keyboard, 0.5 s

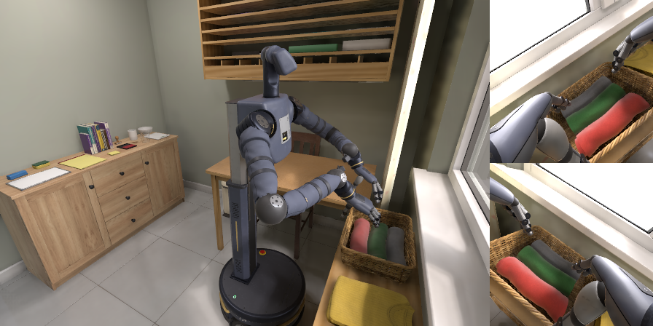R 436 595 825, 7 98 20, 95 -1 -32, 96, tips 15 -12 123, 21 104 125, 4 106 126, -13 107 121, -28 104 102. L 526 595 985, -13 98 -16, -78 0 63, 96, tips 15 12 123, 21 -106 124, 4 -106 126, -13 -107 122, -28 -104 102. Base. Camera 788, -1 39 92, 100 3 0

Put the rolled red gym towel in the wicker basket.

R> a39 r25 w1 k1 l2 L> a23 r24 w33 k1 l2 x1
